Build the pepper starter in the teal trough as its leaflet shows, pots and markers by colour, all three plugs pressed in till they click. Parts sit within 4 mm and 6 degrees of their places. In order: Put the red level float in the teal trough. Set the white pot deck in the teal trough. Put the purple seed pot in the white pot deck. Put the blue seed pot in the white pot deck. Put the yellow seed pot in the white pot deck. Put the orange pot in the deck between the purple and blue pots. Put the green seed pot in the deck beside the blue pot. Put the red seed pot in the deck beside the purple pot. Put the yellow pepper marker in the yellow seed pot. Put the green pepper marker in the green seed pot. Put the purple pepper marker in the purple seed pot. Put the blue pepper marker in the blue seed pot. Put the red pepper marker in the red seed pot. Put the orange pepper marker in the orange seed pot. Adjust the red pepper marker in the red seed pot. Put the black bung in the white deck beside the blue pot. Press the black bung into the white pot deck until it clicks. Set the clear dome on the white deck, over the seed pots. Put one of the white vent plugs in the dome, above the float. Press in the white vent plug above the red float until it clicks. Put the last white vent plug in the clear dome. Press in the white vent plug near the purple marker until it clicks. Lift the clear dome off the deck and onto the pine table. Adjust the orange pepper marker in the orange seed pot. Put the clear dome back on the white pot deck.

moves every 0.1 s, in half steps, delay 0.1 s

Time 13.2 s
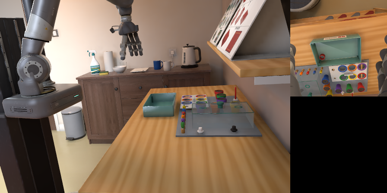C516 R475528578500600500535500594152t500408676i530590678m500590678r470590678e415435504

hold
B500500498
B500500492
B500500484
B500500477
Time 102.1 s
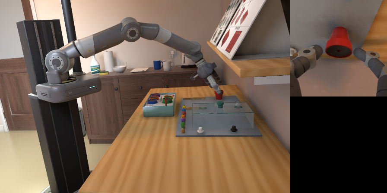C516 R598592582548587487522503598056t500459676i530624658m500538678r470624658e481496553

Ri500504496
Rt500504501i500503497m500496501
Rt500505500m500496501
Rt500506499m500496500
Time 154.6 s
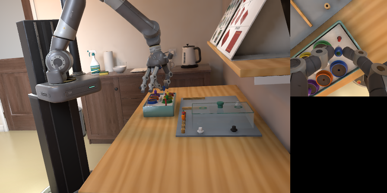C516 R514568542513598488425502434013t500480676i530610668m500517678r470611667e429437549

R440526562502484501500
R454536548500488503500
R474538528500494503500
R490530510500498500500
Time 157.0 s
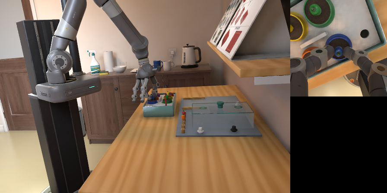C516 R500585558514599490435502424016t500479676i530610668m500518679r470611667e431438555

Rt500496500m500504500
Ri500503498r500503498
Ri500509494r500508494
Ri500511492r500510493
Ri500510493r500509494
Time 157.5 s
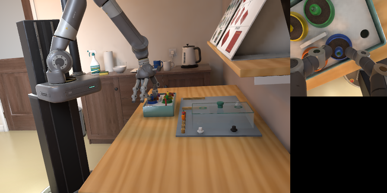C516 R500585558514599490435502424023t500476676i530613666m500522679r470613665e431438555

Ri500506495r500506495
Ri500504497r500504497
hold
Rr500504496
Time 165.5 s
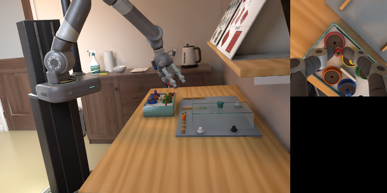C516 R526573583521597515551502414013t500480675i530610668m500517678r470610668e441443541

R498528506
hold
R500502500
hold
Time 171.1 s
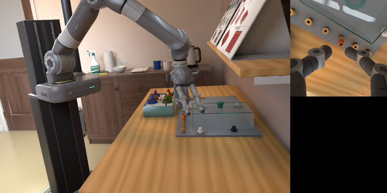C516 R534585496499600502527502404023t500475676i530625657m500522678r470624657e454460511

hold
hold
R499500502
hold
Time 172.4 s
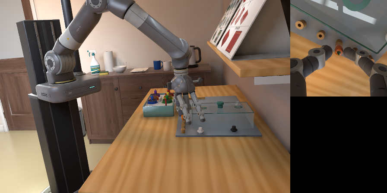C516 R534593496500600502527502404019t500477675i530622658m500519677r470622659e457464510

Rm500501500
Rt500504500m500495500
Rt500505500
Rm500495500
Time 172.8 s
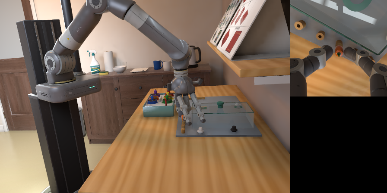C516 R534593496500600502527502404018t500478676i530625656m500520678r470625657e457464510

Rt500501500m500498499
Rt500502499i500496504m500495498r500496504
Ri500493506r500493506
Rt500504499i500493506m500494498r500493506
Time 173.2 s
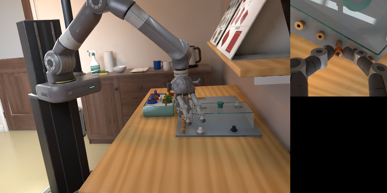C516 R534593496500600502527502404014t500480676i530625657m500517678r470624657e457464510

Ri500495504
Ri500494504r500495504
hold
Ri500495504r500496503
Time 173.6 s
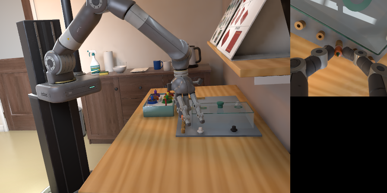C516 R534593496500600502527502404013t500480676i530617663m500517678r470617663e457464510

R498498499
R498488499i500497502
R500476500
R500466500
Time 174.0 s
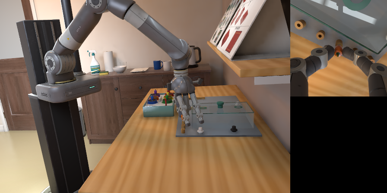C516 R534592496500600502527502404013t500480676i530612667m500517678r470614666e457463510

R499458504
R493444515499494502500r500499501
R486434532499488502500
R478436559500478500500
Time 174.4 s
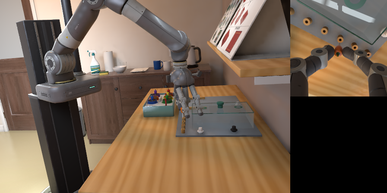C516 R533583497500600502529502404013t500480676i530610668m500517678r470613666e453458513

R470446578502470501500r500501499
R467460586500466503500r500502498
R466474584500464500500e467470523
R467486583500462500500r500499500
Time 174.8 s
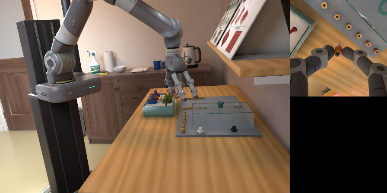C516 R527571513499600501548501412013t500480676i530610668m500517678r470613666e444449520

R468492581502462501500r500496502
R468496581502464501500
R469498580500464500500
R468498578500464500500
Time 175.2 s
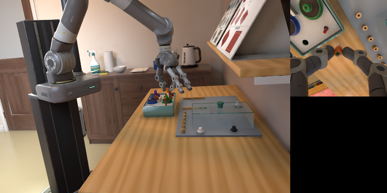C516 R520568531500600501571501430013t500480676i530610668m500517678r470611667e439444525

R469500580502464501500
R468502581502464501500
R466502584500464500500
R463506590500464500500
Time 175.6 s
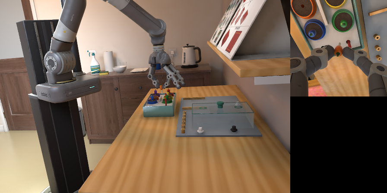C516 R513568549499600501588501453013t500480676i530610668m500517678r470610668e436441530

R464512593500466500500
R469524580502472501500
R475536562502478501500
R485536536
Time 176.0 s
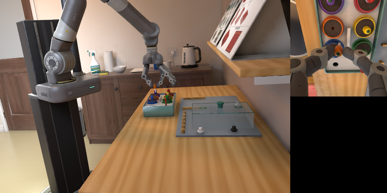C516 R505572568499600500597501477013t500480676i530610668m500517678r470610668e436441536

R493530515500496500500
R499516502
hold
hold
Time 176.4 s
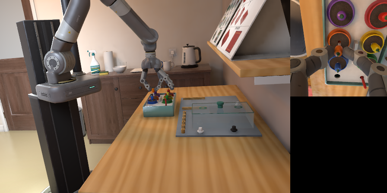C516 R503578573499600500598501482013t500480676i530610668m500517678r470610668e440443537

hold
R500502500502500501500
R500502500502500504500
R501502498501500506500
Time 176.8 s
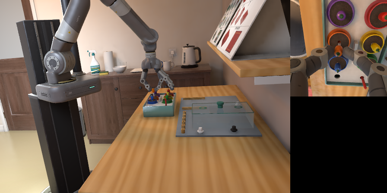C516 R503578573499600501598502482013t500480676i530610668m500517678r470610668e440443537

R501502498499500504500
R501502498499502504500
R501502498
R500506500500500503500
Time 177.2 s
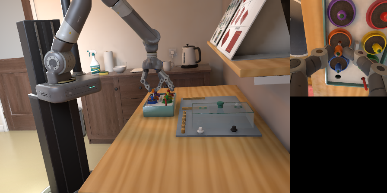C516 R504579573495600501598505482013t500480676i530610668m500517678r470610668e442444536

R500510500
R500514500
R500516500
R500520500
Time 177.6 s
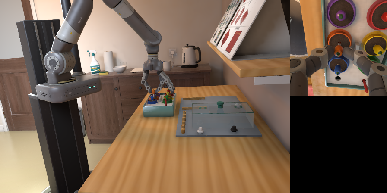C516 R504581573493600501598507482013t500480676i530610668m500517678r470610668e444446536

R500522500m500496499
R498514499
hold
hold
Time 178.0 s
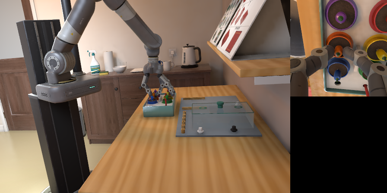C516 R504585573493600501598507482013t500481676i530610668m500517678r470610668e446447536

hold
Rt500503499m500496499
Rt500501500m500499500
Rt500499500m500501500
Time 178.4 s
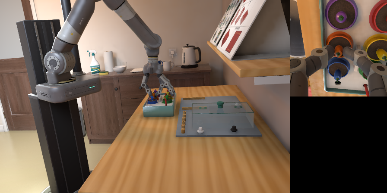C516 R504585573494600501598507482013t500481676i530610668m500517678r470610668e446447536

Rt500498500m500502500
Rt500496500m500503500
Rt500495500m500504500
Ri500503498r500503498
Rt500498500i500508494r500508494
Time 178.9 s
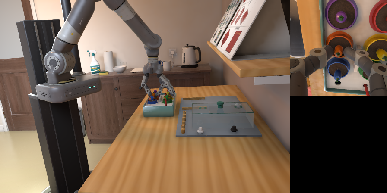C516 R504585573494600501598507482021t500476676i530610668m500521679r470610668e446447536

Ri500511492r500510493
Ri500510492r500509494
Ri500507495r500506496
Ri500504497r500504497
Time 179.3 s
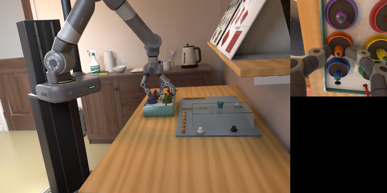C516 R504585573494600501598507482024t500475676i530620661m500522679r470620661e446447536

Ri500502498r500503498
hold
hold
R500488500i500505496r500501499
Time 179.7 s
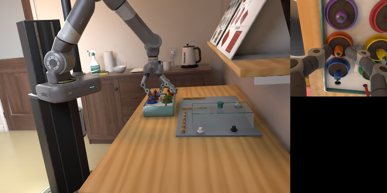C516 R504585573494600501598506482024t500475676i530622659m500522679r470624658e446447536

R500476500i500505496
R500468500
R500466500
R509470504500494500500
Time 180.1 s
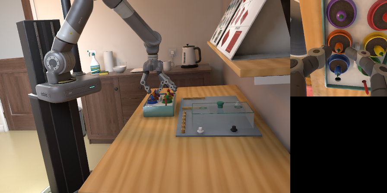C516 R504580573494600501598506482024t500475676i530624658m500522679r470623658e444445536

R520476510500484500500
R528486516500476500500
R533492520501472498500
R535494520500468497500r500502498
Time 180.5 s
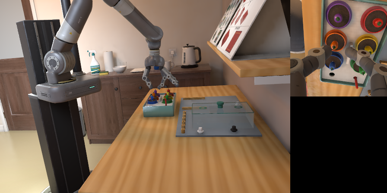C516 R508575575494600500600506492024t500475676i530625657m500522679r470623658e444445537

R534496518500466497500
R534496518500466497500e525518494
R532496517501466498500e525520494
R532498517501466498500e523518500
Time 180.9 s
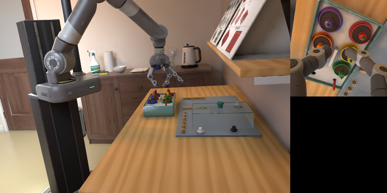C516 R516574580496600499598504521024t500475676i530625657m500522679r470623659e450450536

R534500518500468497500
R533504520501472496500
R528506516501476498500
R521510511501482498500
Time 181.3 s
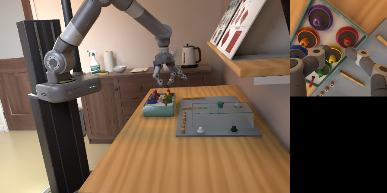C516 R523574584497600499591503541024t500475676i530625657m500522679r470623659e454454537

R514514508501490498500
R505510504
hold
hold
